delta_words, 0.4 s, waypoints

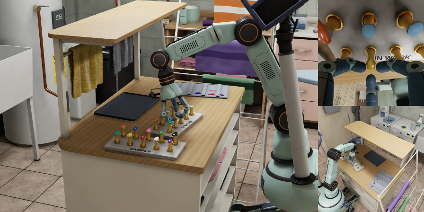R 80 695 1665, 29 94 -17, 85 -17 50, 19, tips 0 -18 133, 16 10 132, -14 8 131. Base. Camera 1600, 0 36 93, 100 0 0

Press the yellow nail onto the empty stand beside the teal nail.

R up 10 open 3t500500500i501500500m498501501
